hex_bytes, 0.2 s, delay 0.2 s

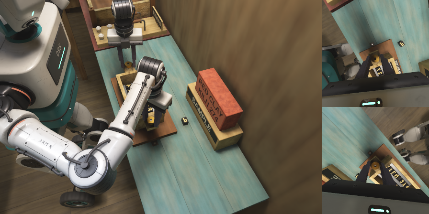R -15 733 457, 0 100 0, -85 0 53, 39. L -119 732 738, 0 100 0, 100 0 8, 38. Base. Camera 845, 2 82 57, 100 -3 0

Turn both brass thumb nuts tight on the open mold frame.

800800800800800835FFF800800800803800843FFF800800800
